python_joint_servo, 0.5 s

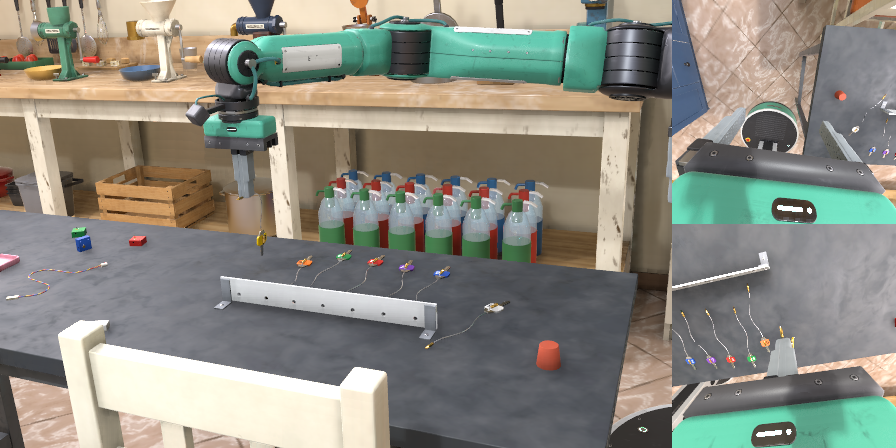R joints 109 76 -107 60 -87 94 -23, 536 -756 150, -1 0 -100, 12 -99 0, 0. L joints 104 10 -88 76 -77 97 -113, 621 -32 242, 0 0 -100, 0 -100 0, 110. Torso joints 541. Camera 1494 23 506, -80 -51 -33, -52 85 -6
right.servo_j([1.908, 1.319, -1.861, 1.052, -1.524, 1.643, -0.393])
right.gripper.move(0.000)
left.servo_j([1.823, 0.173, -1.541, 1.320, -1.349, 1.700, -1.974])
left.gripper.move(0.110)
torso.move(0.541)

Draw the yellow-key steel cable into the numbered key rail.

right.servo_j([1.935, 1.449, -1.794, 1.525, -1.535, 1.720, -0.043])
left.servo_j([1.823, 0.172, -1.541, 1.319, -1.349, 1.699, -1.975])
